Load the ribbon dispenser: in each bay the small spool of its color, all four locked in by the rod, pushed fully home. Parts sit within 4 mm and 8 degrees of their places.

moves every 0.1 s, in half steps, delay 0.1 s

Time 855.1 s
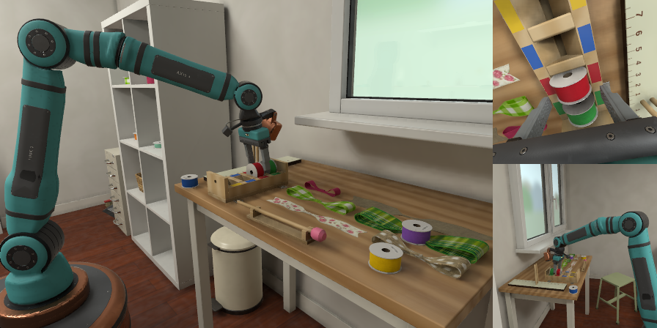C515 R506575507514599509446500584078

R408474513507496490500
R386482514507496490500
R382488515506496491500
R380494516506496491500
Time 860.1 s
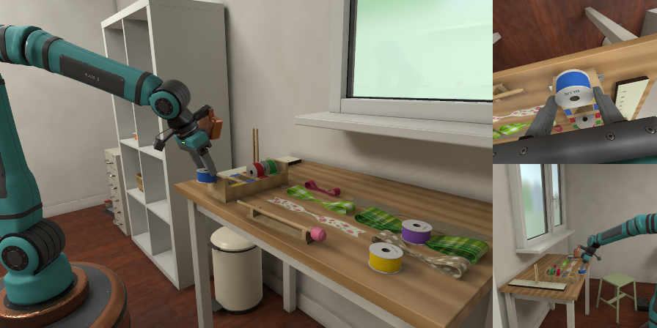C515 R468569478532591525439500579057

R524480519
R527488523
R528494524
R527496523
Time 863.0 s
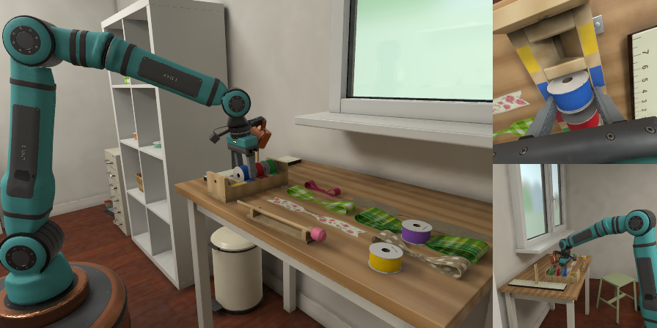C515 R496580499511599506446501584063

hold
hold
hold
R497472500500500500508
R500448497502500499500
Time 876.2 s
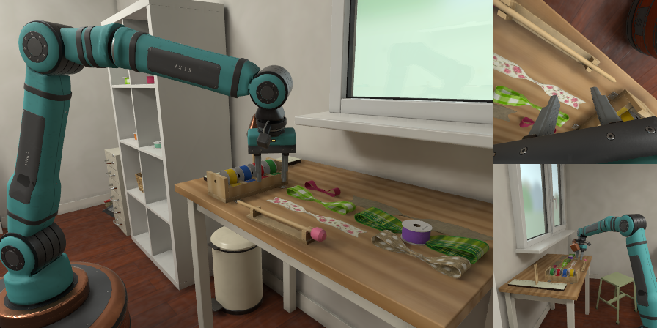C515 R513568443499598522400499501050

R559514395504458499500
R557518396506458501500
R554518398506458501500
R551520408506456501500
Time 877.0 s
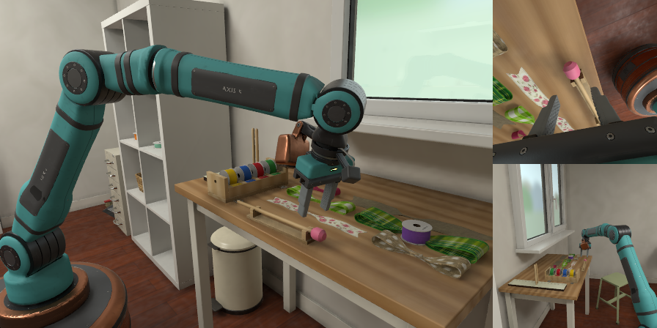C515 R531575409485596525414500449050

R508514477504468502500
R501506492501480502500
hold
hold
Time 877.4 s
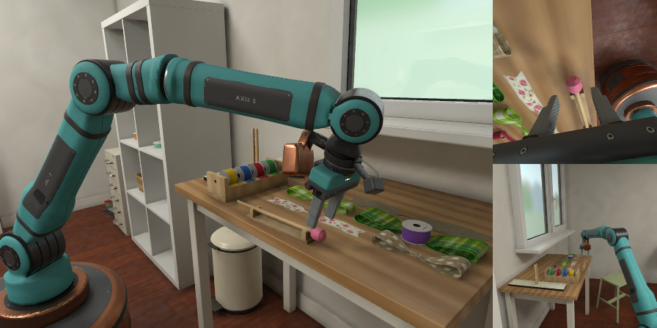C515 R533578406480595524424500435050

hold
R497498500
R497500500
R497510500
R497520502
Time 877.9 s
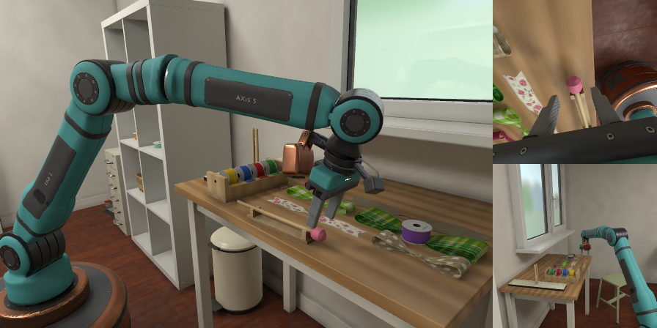C515 R533578406480595524424500435050

R497530502
R498534501
R497530500
R497526500
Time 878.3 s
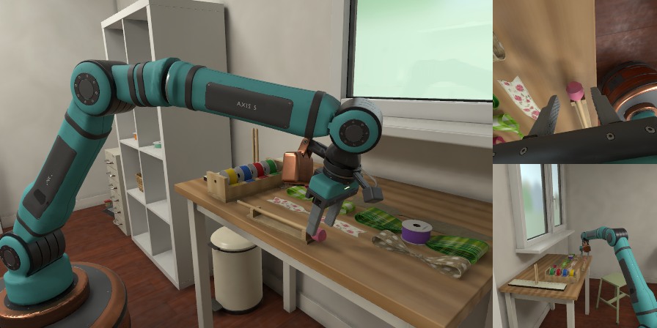C515 R533583406480595524424500435050

R497516500
R498510501
hold
hold
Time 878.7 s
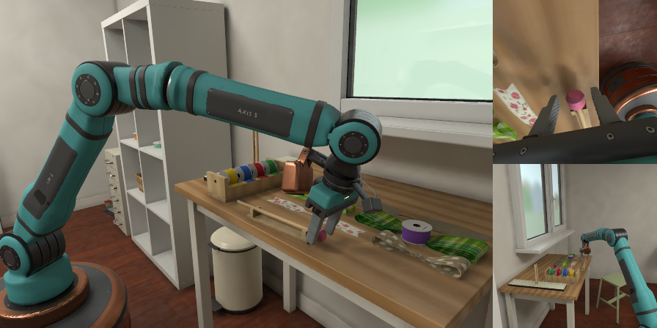C515 R533587406480595524424500435050

R497498500
R497498500500500500490
hold
hold
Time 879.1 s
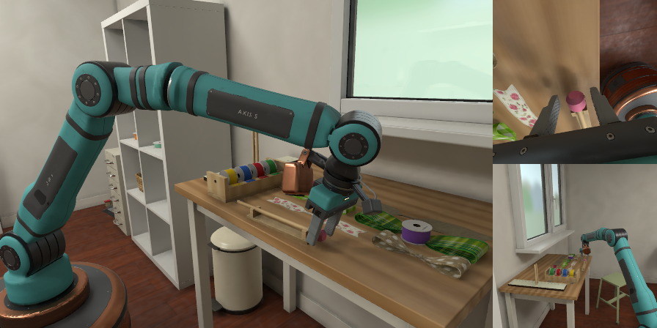C515 R533588406480595524424500435040

hold
R497496500500500500460
hold
hold
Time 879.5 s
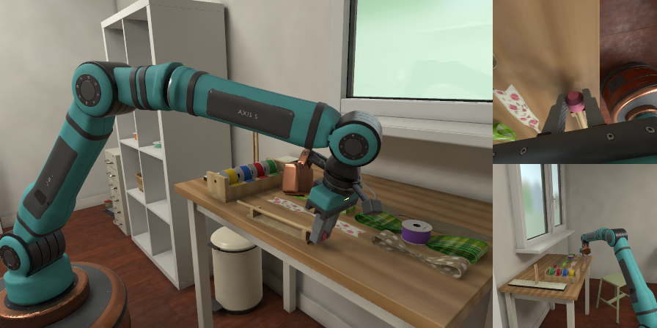C515 R533588406480595524424500435026

R498496501
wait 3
R492488496
R481482491500502500500
R459474488500510500500
R434474491500518500500
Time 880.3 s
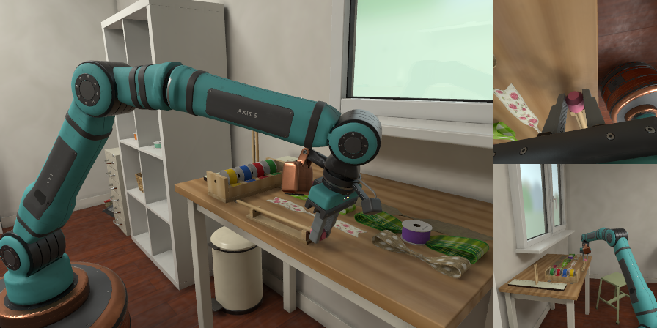C515 R532587405480595524424500435025

R403478497500528500500
R384484504500534500500
R370488509500538500500
R367490508500538500500
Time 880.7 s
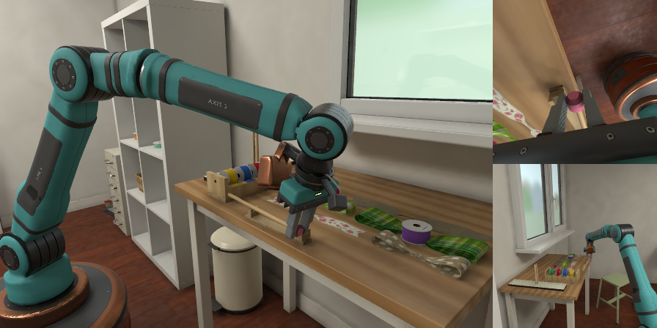C515 R518584405483595526415500447025

R367492511500538500500
R368492513500540500500
R367492515501540502500
R367492518501540502500
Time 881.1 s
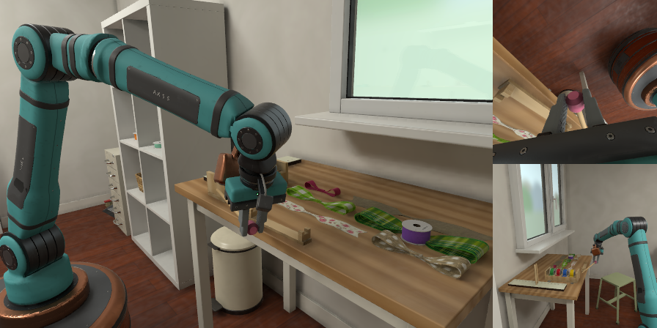C515 R495583407491595529405500469025

R367494518501540502500
R369496522500542500500
R369496522500542500500
R369496524500544500500
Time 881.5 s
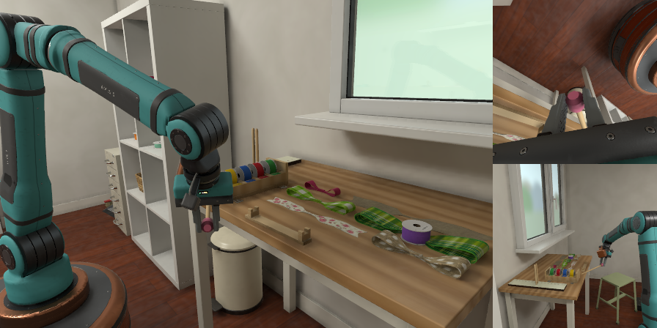C515 R471582410498595532400500494025

R371496528500544500500
R373496529500546500500
R378496533500546500500
R382496535500546500500
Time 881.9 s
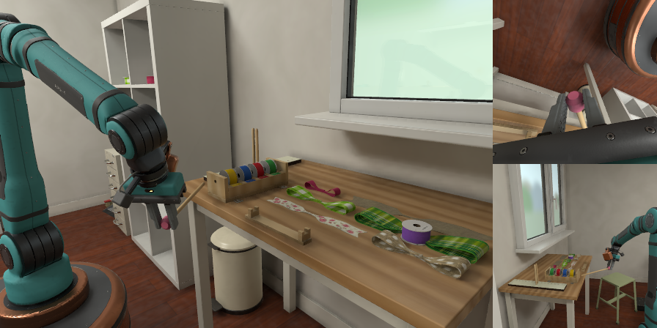C515 R449582415507595531402500522025

R390496539501546502500
R396496541501546502500
R407496546501546502500
R418496550500546500500
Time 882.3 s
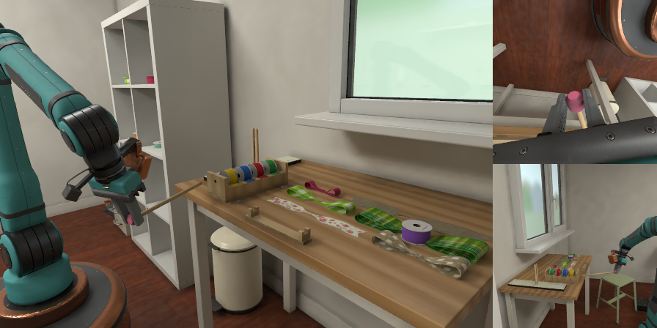C515 R429582422516595528413500549025

R434496556500546500500
R449496560500544500500
R469496552500536500500
R484496542500526500500
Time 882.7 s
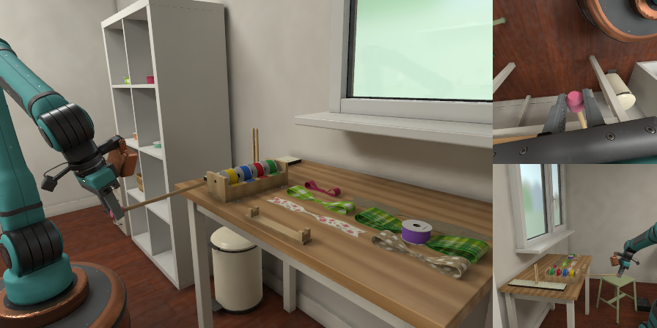C515 R417581432523595522430500572025

R495496524500514500500
hold
hold
hold
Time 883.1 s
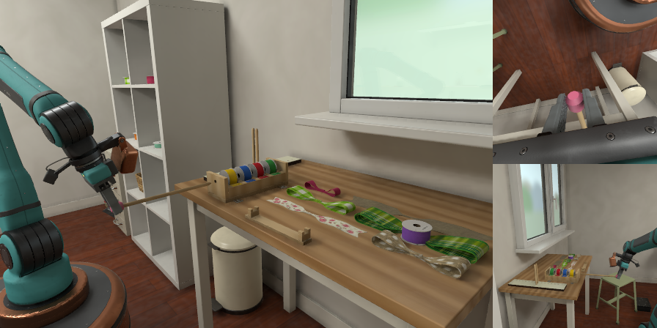C515 R415581438525595519439500579025

hold
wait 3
R505500504
R510500507
R517498513500502500500
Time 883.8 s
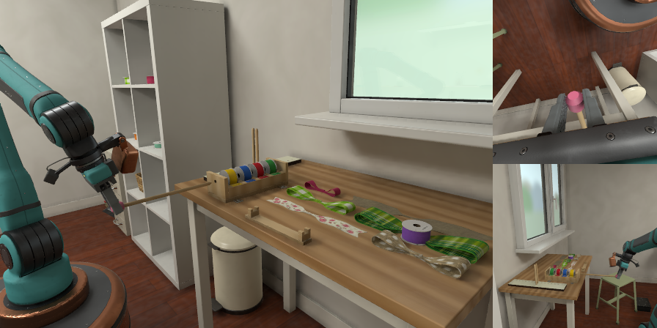C515 R415581438525595519439500579025

R522498516
R527498523
R532498526
R543498535
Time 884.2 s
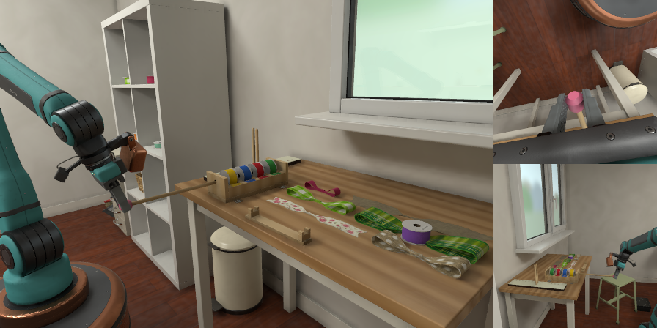C515 R420581441525595519440500580025

R559498546
R572500554
R575500559
R578500559
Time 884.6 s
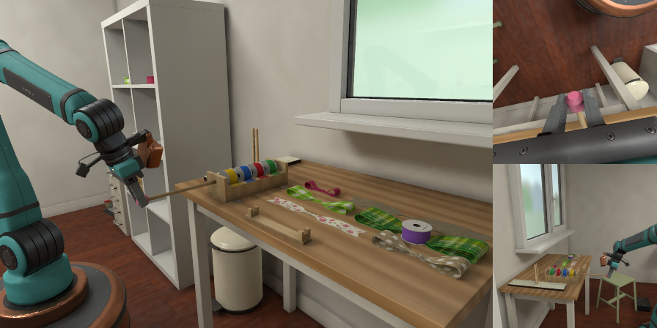C515 R429581448524595518440500580025

R578500562
R579498561
R578498562
R578498562
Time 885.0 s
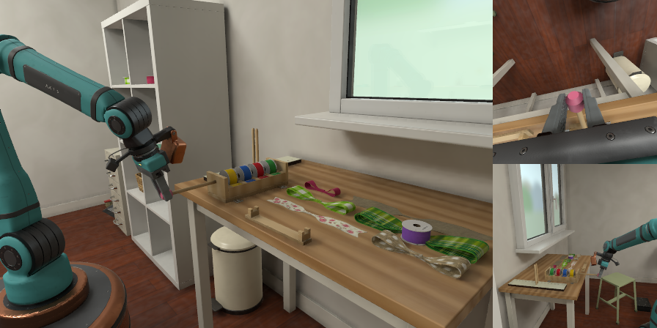C515 R442581458524595518440500580025

R578500562
R577500560
R574500557
R568498552
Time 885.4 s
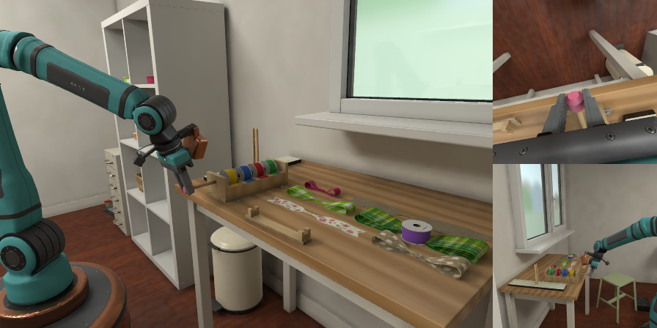C515 R456581469524595518440500580025

R558498545
R546498536
R537500530
R532498526
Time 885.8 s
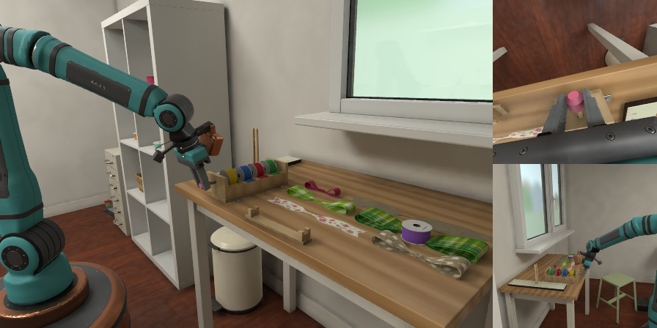C515 R465581476524595519440500580025

R529500523
R524498519
R517498513
hold
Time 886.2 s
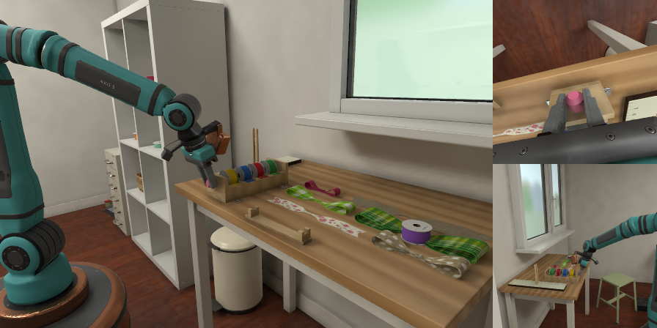C515 R469581479524595518440500580025

R513498508502500496500
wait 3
R509498506
R505498504
R501498502
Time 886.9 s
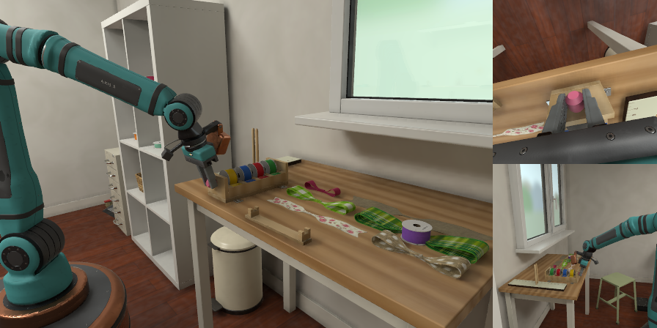C515 R469581479523595518440500580025

R499498498
hold
R499498498
hold
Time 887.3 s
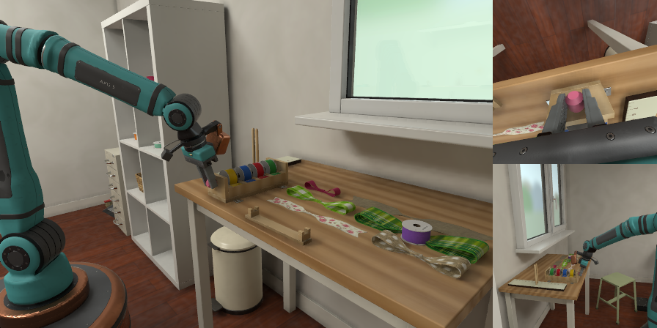C515 R469581479524595519440500580025

hold
R500498500502500499525
hold
R497492500
R493482498
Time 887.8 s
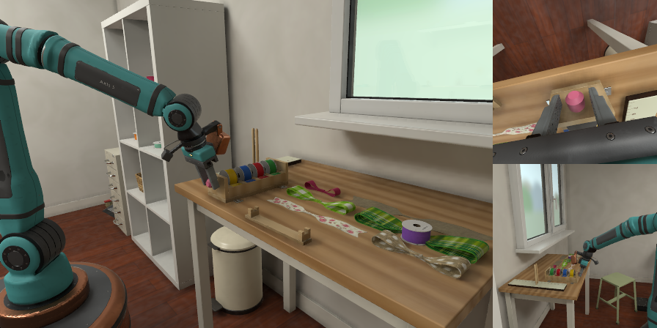C515 R469581479524595519439500580050

R491468494
R487454489
R482432486
R475414483
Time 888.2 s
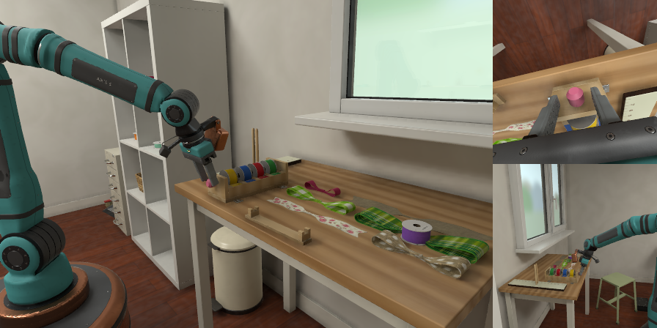C515 R468577478525595519440500580050

R471398481
R470394480
R473404480
R478420484
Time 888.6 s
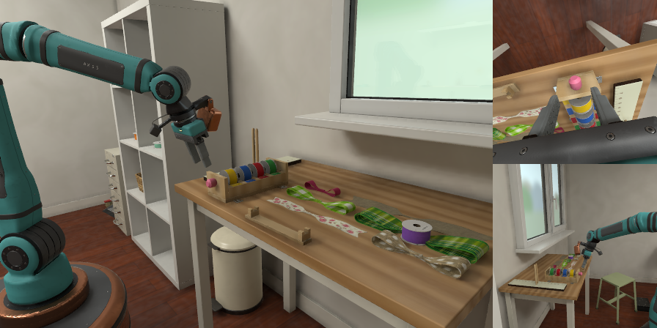C515 R464561475525595519440500580050

R486450491
hold
hold
hold
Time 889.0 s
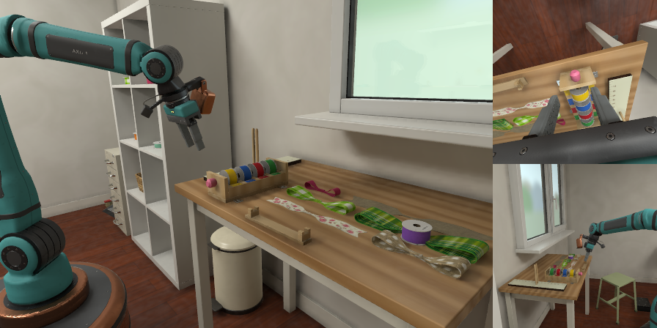C515 R461550473525595519440500580050

hold
hold
hold
R497498502
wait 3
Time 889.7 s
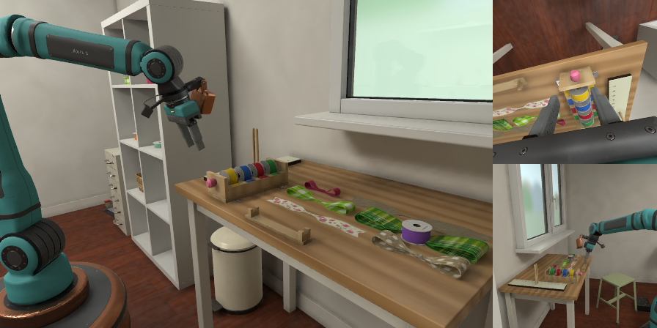C515 R461550473525595519440500580050

hold
hold
hold
hold
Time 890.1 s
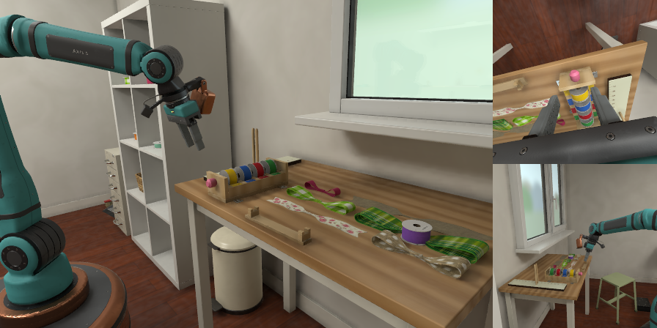C515 R461550473525595519440500580050

hold
hold
hold
hold
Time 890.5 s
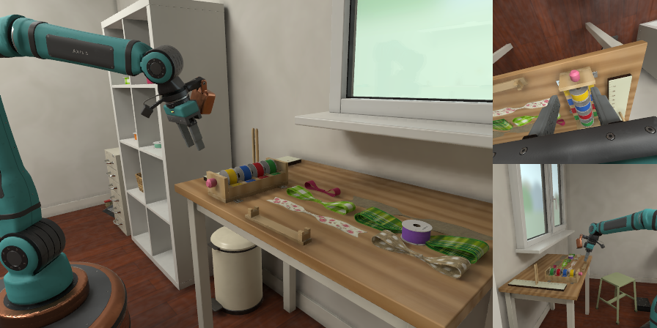C515 R461550473525595519440500580050

done
